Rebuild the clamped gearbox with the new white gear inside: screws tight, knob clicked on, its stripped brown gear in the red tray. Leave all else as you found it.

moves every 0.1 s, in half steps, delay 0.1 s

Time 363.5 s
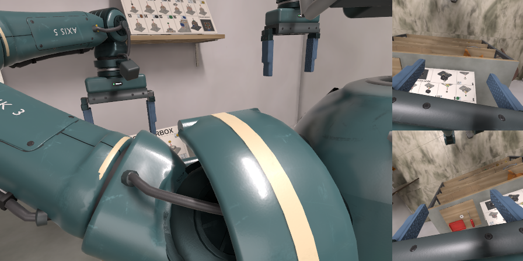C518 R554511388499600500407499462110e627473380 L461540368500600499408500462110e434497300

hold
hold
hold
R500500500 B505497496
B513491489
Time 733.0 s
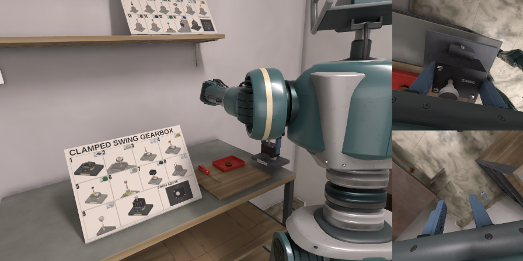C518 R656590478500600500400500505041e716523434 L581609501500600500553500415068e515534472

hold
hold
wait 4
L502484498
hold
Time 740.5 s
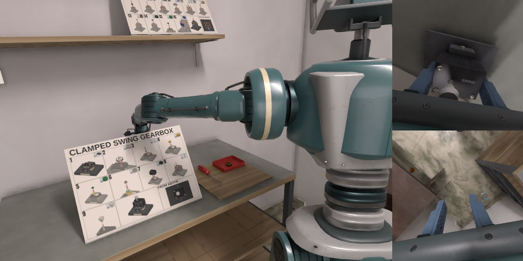C518 R656589478500600500400500505041e716523434 L437617496500600500564500577068e467538431

L504494500
L502492498
L502492498
L502492498
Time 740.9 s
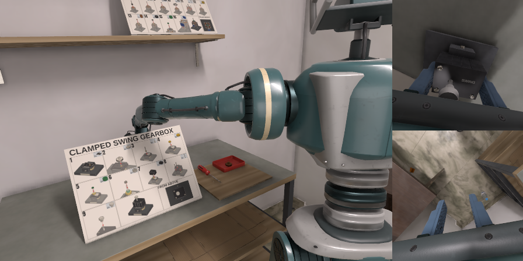C518 R656589478500600500400500505041e716523434 L438619496500600500564500577068e468539432

L502498498
L502502498
L502506498
L500486500500500500500
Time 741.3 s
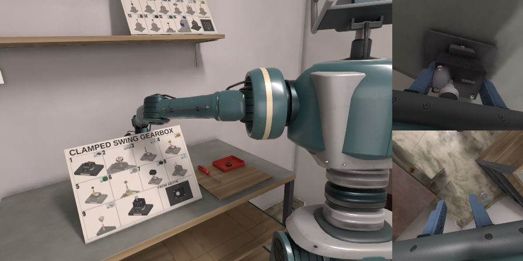C518 R656589478500600500400500505041e716523434 L438619496500600500564500577068e468539432

L502486498
hold
hold
L502486498
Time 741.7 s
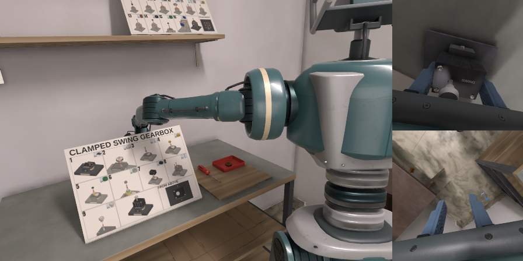C518 R656589478500600500400500505041e716523434 L437619496500600500564500577068e468539432

hold
hold
L502482498
hold
hold
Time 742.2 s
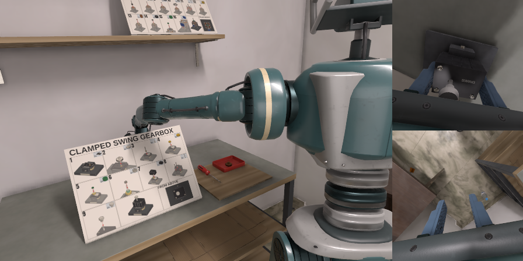C518 R656589479500600500400500505041e716523434 L438619496500600499564500577068e468539432

hold
L502496500500500500523
hold
hold
hold
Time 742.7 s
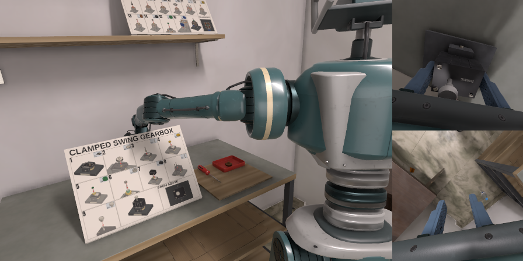C518 R656589478500600500400500505041e716523434 L438618496500600500564500577084e468539432

L500502498
L502484496500500500500
L502460496
L500438496
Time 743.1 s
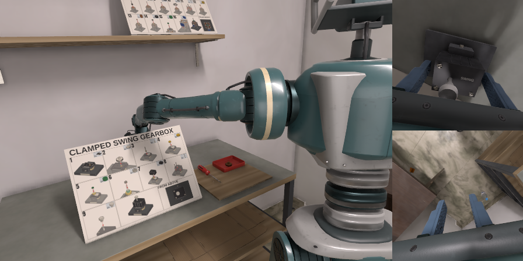C518 R656590478500600500400500505041e716523434 L438616496500600500564500577091e467537430

L500426500
L504420502
L510420503
L531432516
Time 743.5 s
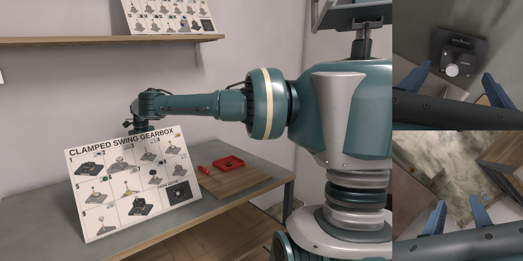C518 R656589478500600500400500505041e716523434 L438601496500600500564500577091e465532426

L556442530
L577454541500500500500
L587460544
L594464547
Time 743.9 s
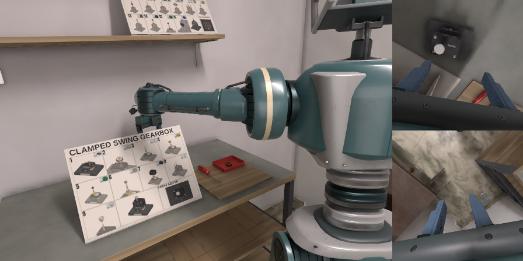C518 R656589478500600500400500505041e716523434 L448590501500600500564500577091e466530428

L594466547
L593468543e523484536
L597468537e523482534
L600472523500506500500e520482531
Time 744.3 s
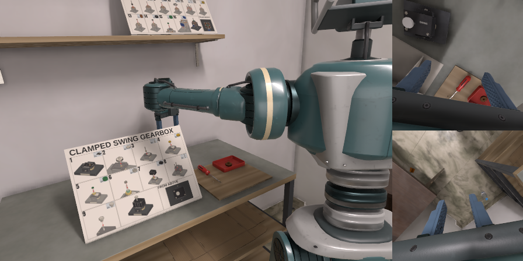C518 R656589478500600500400500505041e716523434 L468583511500600500564500577091e470528436

L603474509500512500500
L604476493500522500500
L603480479500532498500
L598486465500538498500
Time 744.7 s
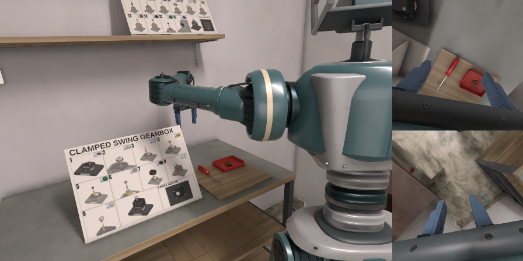C518 R656589478500600500400500505041e716524434 L492576513499600500572500569091e473524440

L597488457500538500500
L597488455498536500500
L595488455498534498500
L576490463500528498500
